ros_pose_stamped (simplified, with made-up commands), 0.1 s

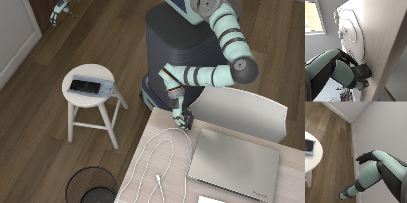R 499 -432 711, -1 0 -100, 100 0 -1, 81, tips 12 -10 103, 18 89 104, 3 90 105. L 387 449 769, -40 59 -71, -83 -56 0, 30, tips 13 -9 105, 13 -67 105, 5 -36 62. Camera 868 867 1846, -33 -45 -83, -81 59 0
right_pose: {position: {x: 0.4987, y: -0.4317, z: 0.7110}, orientation: {x: -0.705, y: -0.709, z: 0.003, w: 0.001}}
right_gripper: {position: 0.0806}
right_thumb: {thumb_x: 0.0124, thumb_y: -0.0102, thumb_z: 0.1029}
right_index: {index_x: 0.0181, index_y: 0.0891, index_z: 0.1039}
right_middle: {middle_x: 0.0034, middle_y: 0.0900, middle_z: 0.1054}
left_pose: {position: {x: 0.3869, y: 0.4490, z: 0.7693}, orientation: {x: -0.815, y: 0.435, z: 0.338, w: 0.179}}
left_gripper: {position: 0.0298}
left_thumb: {thumb_x: 0.0127, thumb_y: -0.0095, thumb_z: 0.1045}
left_index: {index_x: 0.0130, index_y: -0.0672, index_z: 0.1052}
left_middle: {middle_x: 0.0050, middle_y: -0.0365, middle_z: 0.0617}

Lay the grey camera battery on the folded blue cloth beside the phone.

right_pose: {position: {x: 0.4988, y: -0.4320, z: 0.7108}, orientation: {x: -0.705, y: -0.709, z: 0.003, w: 0.002}}
right_thumb: {thumb_x: 0.0125, thumb_y: -0.0100, thumb_z: 0.1030}
right_middle: {middle_x: 0.0034, middle_y: 0.0899, middle_z: 0.1046}
left_pose: {position: {x: 0.3870, y: 0.4487, z: 0.7694}, orientation: {x: -0.815, y: 0.436, z: 0.337, w: 0.179}}
left_gripper: {position: 0.0329}
left_thumb: {thumb_x: 0.0125, thumb_y: -0.0075, thumb_z: 0.1044}
left_index: {index_x: 0.0129, index_y: -0.0708, index_z: 0.1052}
left_middle: {middle_x: 0.0050, middle_y: -0.0365, middle_z: 0.0618}
